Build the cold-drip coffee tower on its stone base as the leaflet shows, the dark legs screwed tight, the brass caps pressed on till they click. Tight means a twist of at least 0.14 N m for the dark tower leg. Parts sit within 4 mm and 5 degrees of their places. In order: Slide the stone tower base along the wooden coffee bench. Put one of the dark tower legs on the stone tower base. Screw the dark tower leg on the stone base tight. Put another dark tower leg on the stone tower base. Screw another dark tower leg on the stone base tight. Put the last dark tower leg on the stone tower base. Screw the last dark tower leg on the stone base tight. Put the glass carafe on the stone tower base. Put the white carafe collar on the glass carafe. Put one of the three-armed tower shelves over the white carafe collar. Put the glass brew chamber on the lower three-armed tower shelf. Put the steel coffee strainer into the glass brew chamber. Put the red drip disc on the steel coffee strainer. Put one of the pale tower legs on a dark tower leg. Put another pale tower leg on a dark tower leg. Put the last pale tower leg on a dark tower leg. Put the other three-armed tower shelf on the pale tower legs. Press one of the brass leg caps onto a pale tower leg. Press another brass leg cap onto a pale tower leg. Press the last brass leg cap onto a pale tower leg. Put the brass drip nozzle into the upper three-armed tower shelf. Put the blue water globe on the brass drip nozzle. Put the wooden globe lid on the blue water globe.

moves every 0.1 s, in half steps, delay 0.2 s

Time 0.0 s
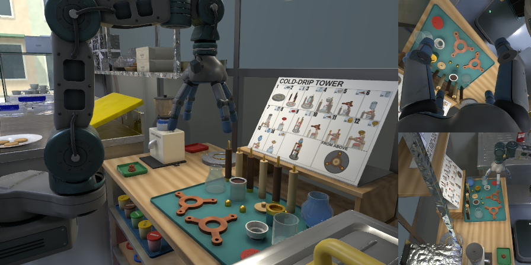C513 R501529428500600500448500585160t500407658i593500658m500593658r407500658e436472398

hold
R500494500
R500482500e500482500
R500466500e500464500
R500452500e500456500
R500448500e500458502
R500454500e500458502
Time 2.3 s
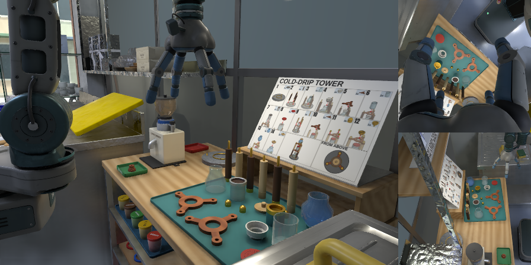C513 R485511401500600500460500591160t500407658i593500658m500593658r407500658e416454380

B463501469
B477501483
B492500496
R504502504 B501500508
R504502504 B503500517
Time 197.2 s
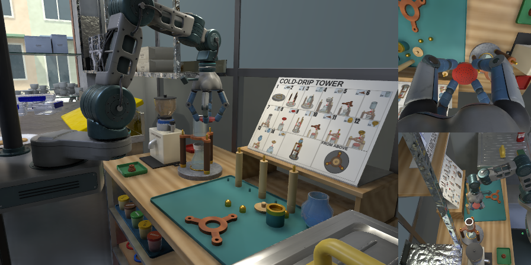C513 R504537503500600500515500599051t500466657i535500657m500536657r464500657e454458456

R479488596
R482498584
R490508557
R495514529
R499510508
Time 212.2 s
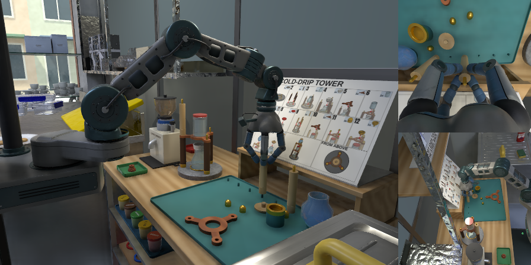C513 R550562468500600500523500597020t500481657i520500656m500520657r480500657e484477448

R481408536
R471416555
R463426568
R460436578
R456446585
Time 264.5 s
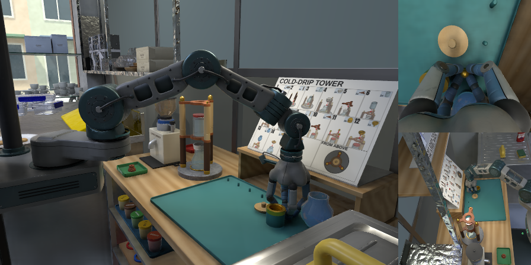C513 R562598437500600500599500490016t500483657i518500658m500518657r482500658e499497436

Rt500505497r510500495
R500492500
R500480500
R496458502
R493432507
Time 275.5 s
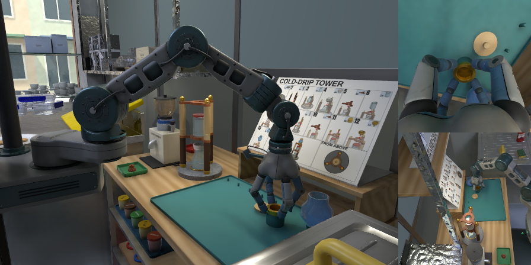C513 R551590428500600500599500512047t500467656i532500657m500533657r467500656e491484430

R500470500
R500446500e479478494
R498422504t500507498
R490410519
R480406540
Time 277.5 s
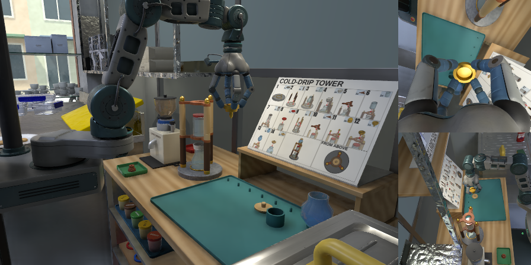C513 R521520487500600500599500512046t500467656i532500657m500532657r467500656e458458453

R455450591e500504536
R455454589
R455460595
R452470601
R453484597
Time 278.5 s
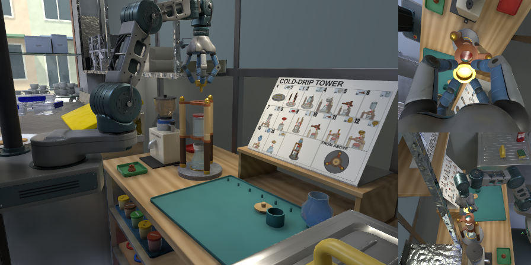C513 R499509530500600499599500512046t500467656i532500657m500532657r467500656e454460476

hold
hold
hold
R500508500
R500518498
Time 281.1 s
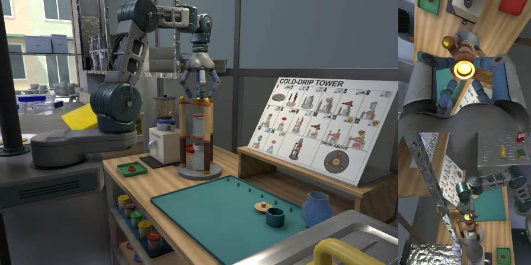C513 R499521531500600501599500512061t500460657i540500657m500540657r460500657e450458477

Re476496526
Re477498528
Re477498528
Re477498530
Re477500530
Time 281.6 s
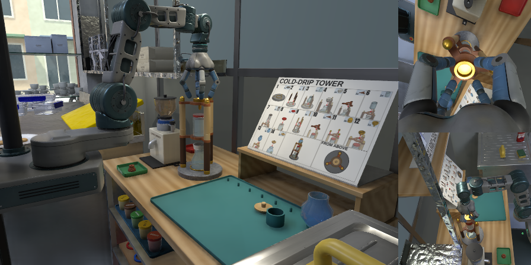C513 R499521531500600501599500512063t500459658i541500657m500541658r459500657e444457483

Re479502530
Re481504530
Re481506530
Re481506530
Re483506530
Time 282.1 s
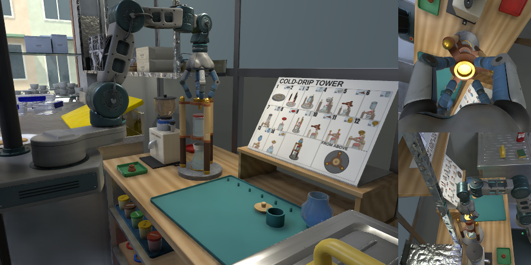C513 R499521531500600501599500512063t500459658i541500657m500541658r459500657e439458491

Re485508528
Re486512525
Re488514525
R500498500t500498500i502500500m500502500r498500500e490514523
R507478491500498500500e499512514
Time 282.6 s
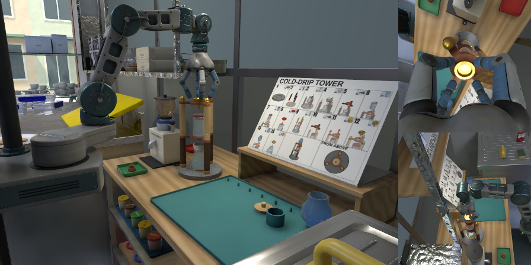C513 R499521531500600500599500512063t500459658i541500657m500541658r459500657e435460497

R520450474498492498500e512516501
R535446448498484498500e527512489
R551462425498478498500e538506474
R562486411498474498500
R563502407498470496500
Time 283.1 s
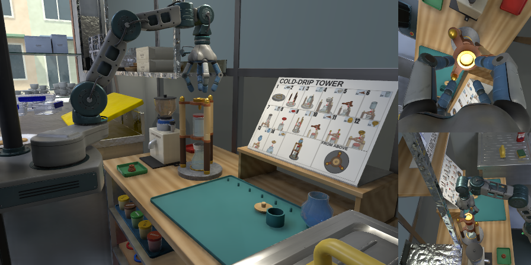C513 R506512521501600499597499523067t500457658i543500657m500543658r457500657e439463496

R561516410498470496500
R560524412498472496500
R562530411500474496500
R560534412500474496500
R560538412500472496500
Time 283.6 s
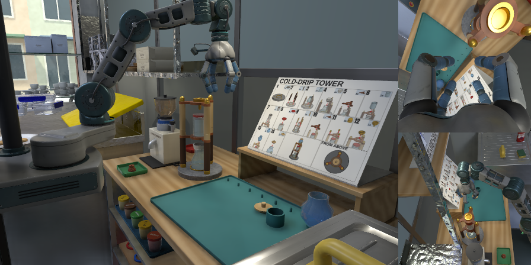C513 R521515499504600498589497546067t500457658i543500657m500543658r457500657e451466486

R558542414500472496500
R558544416499474494500
R556546416499476494500
R556548416500474496500
R558548416500474496500
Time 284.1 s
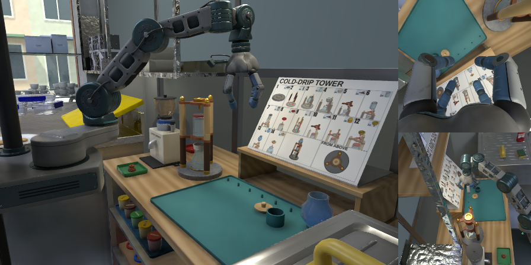C513 R537526476508600500574494567067t500457658i543500657m500543658r457500657e466476473

R556550418500474496500
R554552420501476494500
R554554420501476494500
R554556420502476496500
R555558422502476496500
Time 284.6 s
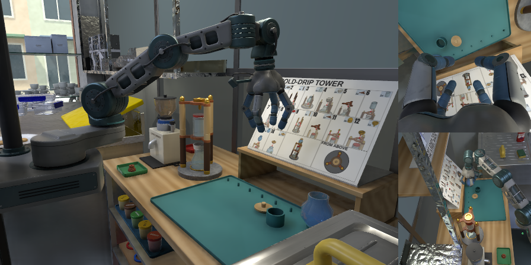C513 R552540454512599502556492582067t500457658i543500657m500543658r457500657e480489458

R554558420501476494500
R553560422501476494500
R553562424502476496500
R549562431502478496500
R544560437502482496500
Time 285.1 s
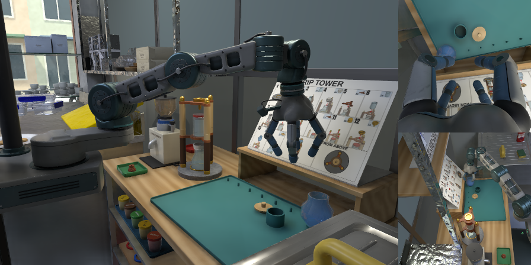C513 R568558432513599507533489594067t500457658i543500657m500543658r457500657e494501439

R532548455500486496500
R520534474500492496500
R509518491
hold
R502500500
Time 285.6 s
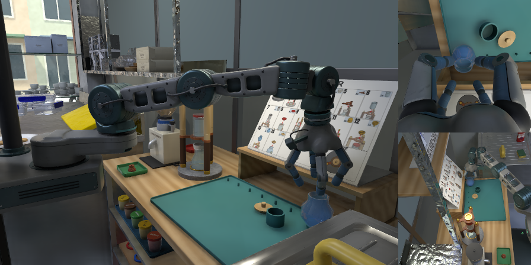C513 R575569421514599509522488597067t500457658i543500657m500543658r457500657e499510428

hold
hold
R500506500
R500514500
R500526502
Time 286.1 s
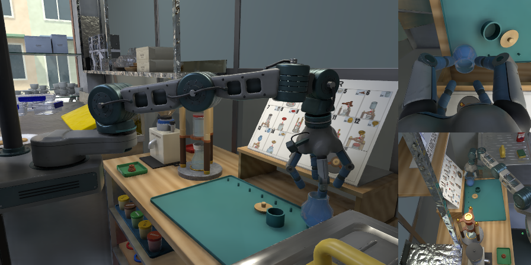C513 R575570421515598509522488597067t500457658i543500657m500543658r457500657e499511428

R500540502
R500538500
R500528500t500503500i498500500m500497500r502500500
R500516500t500512500i489500500m500487500r512500500e497506510
Rt500512500e497498510
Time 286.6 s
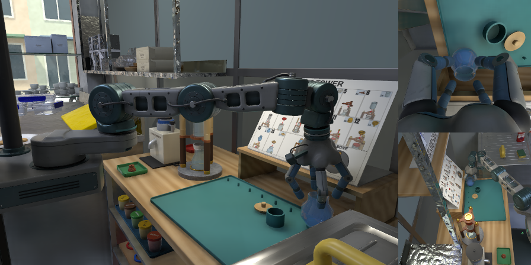C513 R576578421515598509522488597066t500458658i543500657m500543658r457500657e499518429

R500502502t500507500i489500500m500492500r512500500
R502500500t500501500i496500500m500499499r499500500e499496506
Rt500503499i499500500m500495498r503500499e499494506
R504500504t500509497i491500497m500485495r513500496
R504500502t500515494i481500492m500476491r523500491
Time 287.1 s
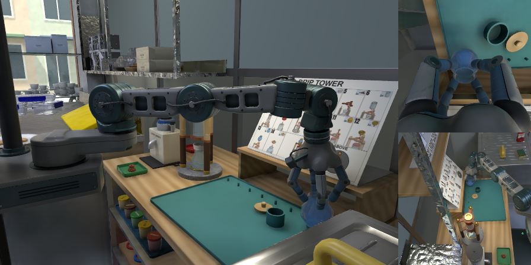C513 R576579422515598509522488597049t500467658i533500658m500535658r464500658e498517431

Rt500518492i476500489m500472488r527500488
hold
Rt500517493
Rr525500489
R500490500
R500478500
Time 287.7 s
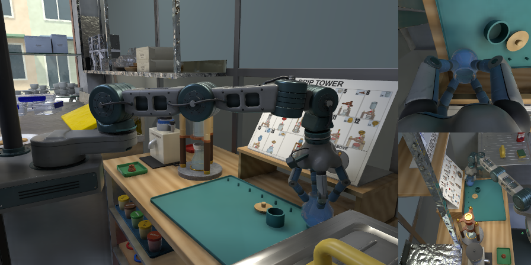C513 R576579422515598509522488597045t500469657i531500657m500533658r467500657e499517431

R494456505
R487436509498498502500
R472420523498498504500
R457418536497496506500
R446418546495496507500
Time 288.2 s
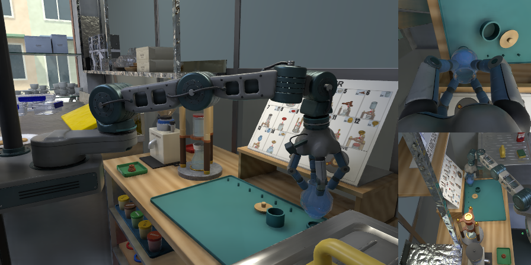C513 R573566424513599508522489597045t500469657i531500657m500533658r467500657e497506433

R441422552495496509500
R439426554495496511500
R439430556495494511500
R440432560495494511500
R438434562495494511500
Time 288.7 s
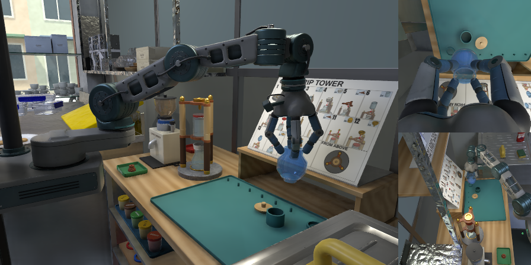C513 R558546437507600504518495598045t500469657i531500657m500533658r467500657e488490445

R438436562495494511500
R440438564497494508500
R440438568499496506500
R440440568500496504500
R441442570500494502500
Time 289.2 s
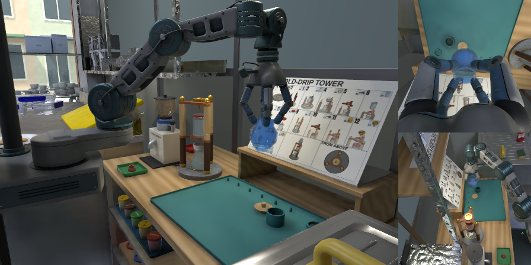C513 R541527456501600500513500599045t500469657i531500657m500533658r467500657e475473457

R443444570500494502500
R452454561500494502500
R464468544
R473476537e462474484
R475478535500498502500e466480481
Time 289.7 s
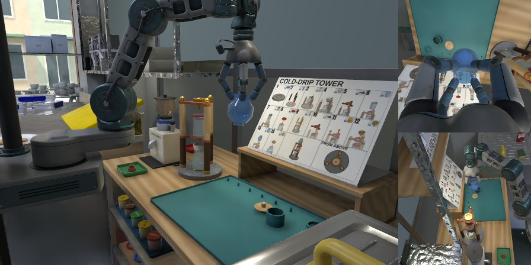C513 R529515470501600499509501600045t500469657i531500657m500533658r467500657e461460462

R468474537502496500500e472488497
R460462560502494500500
R452450579500494500500
R452448585500494500500
R452452583502494500500
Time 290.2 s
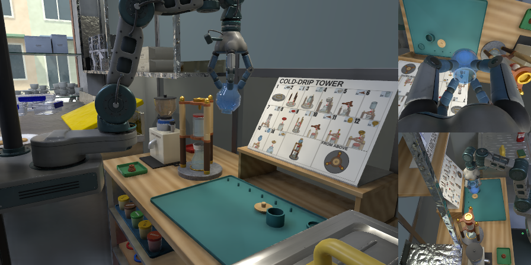C513 R520506484500600500505500600045t500469657i531500657m500533658r467500657e452456463

R452454587506494495500t500516494i477501489m499473488
R455458589507494493500
R457462591507494491500
R459468593509494491500
R459478594509494491500
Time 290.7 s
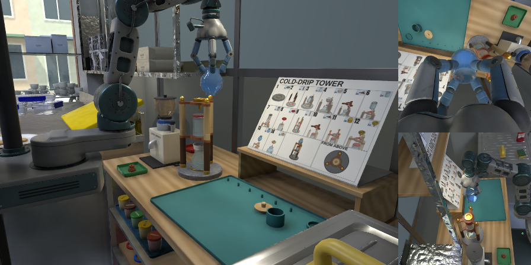C513 R508494507505600505500495600046t500469657i531500657m500533658r467500657e446456471

R463492590509494493500
R469514577507496493500
R479530554506496495500
R489532527
R497524506
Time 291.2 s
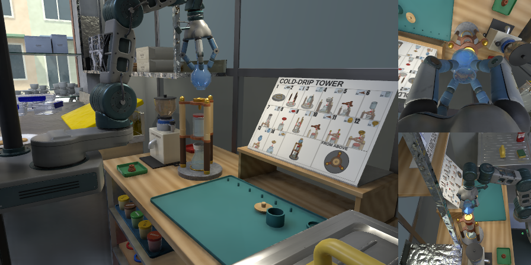C513 R499495529511599512495489599046t500469657i531500657m500533658r467500657e440455477

R500510500502500500500i477501489m499473488r526501488
hold
hold
hold
R500508500
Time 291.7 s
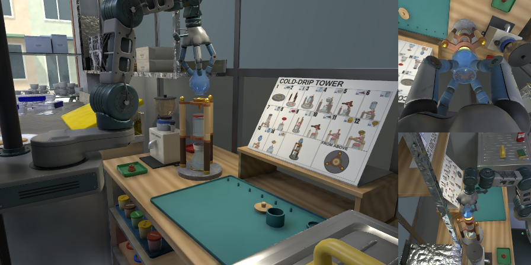C513 R498498530512598513494488599046t500469657i531500657m500533658r467500657e441455475

R502514500
R504520498
R500522500
R498520498
R498514498i477501489m499473488r526501488
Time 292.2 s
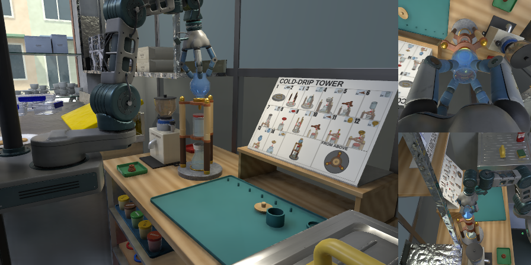C513 R498503530512599513494488599046t500469657i531500657m500533658r467500657e445456471

R498506500i477501489m499473488r526501488
Ri477501489m499473488r526501488
Ri477501489m499473488r526501488
Ri477501489m499473488r526501488
R500502502t500512496i482501493m499480492r520501492
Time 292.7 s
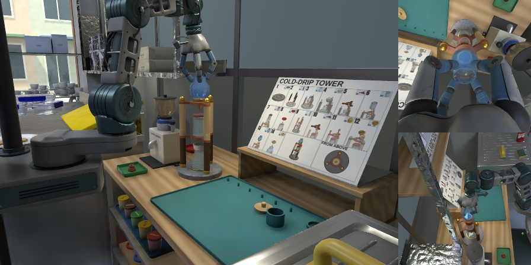C513 R498505530512598513494488599045t500469657i531500657m500533658r467500657e447456467

Rt500504499i494500498m500493498r507500498
R500500502t500499500i501500500m500501500r499500500
Rt500497500i503500500m500503500r497500500
R500498502t500495500i505500500m500505500r495500500
R502488500t500492500i509500500m500507500r493500500
R502476498i507500501m500505500e473494535
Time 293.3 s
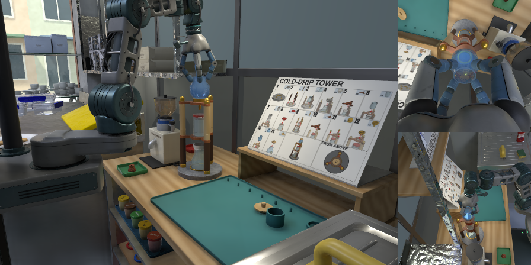C513 R498505530512598513494488599051t500466657i534500657m500536658r464500658e447457467

R503470494498502500500t500492500i508500501m500507500r493500500e461492548
R503470492i505500500e464494544
R507472485496504502500i504500500e477496532
R514474475496504502500e494500523
R526486457492508505500
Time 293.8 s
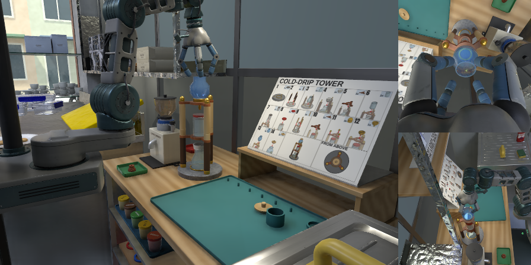C513 R499497529511599512495488599070t500456657i544500658m500544658r456500658e441455476

R538500436491512509500
R548524421489514511500
R550544419489514511500
R546558421491516511500
R543562425495514507500
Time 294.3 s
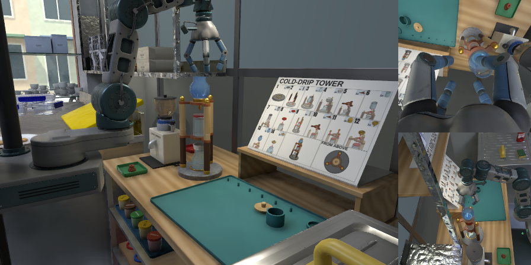C513 R508498514504600504505496600071t500455657i545500657m500545658r455500658e448456475

R543566425496514504500
R541568430498514500500
R539572432500512500500
R537574432500512500500
R537574432500512498500
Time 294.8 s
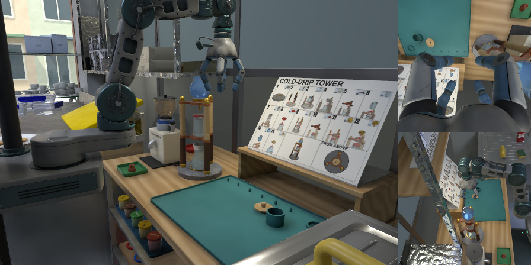C513 R521518492499600500519500598071t500455657i545500657m500545658r455500658e453457468

R538576436500512498500
R536578436500512498500
R536580436500510498500
R534580438500510498500
R534580440500512500500
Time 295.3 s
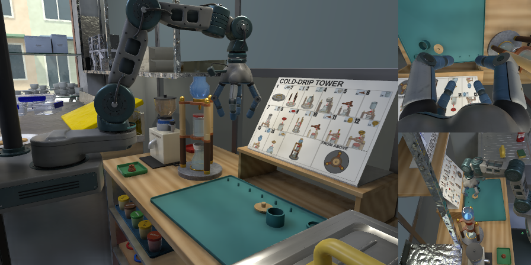C513 R530537476500600500529500596071t500455657i545500657m500545658r455500658e461459462

R534582442500512500500
R535584444500510498500
R531586445500510498500
R531588447500510498500
R531588449498508498500
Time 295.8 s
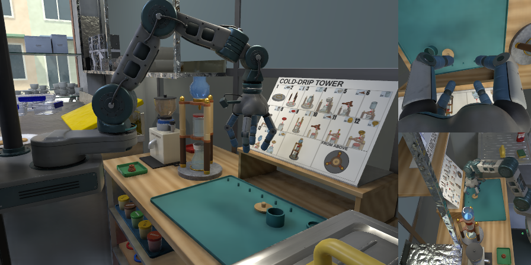C513 R539559461499600500538500593071t500455657i545500657m500545658r455500658e475466456

R528588453498508498500
R522586462500508498500
R517576470500506498500
R510556483
R505534493
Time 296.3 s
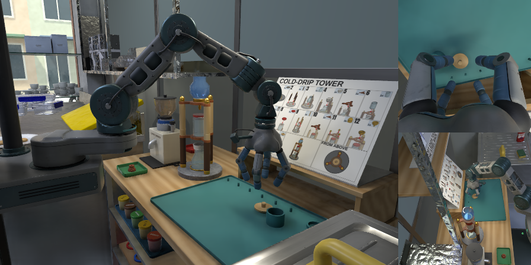C513 R546583449499600500545500589071t500455657i545500657m500545658r455500658e488477450

R502514500
R500504500
hold
hold
R500508500
R500518500
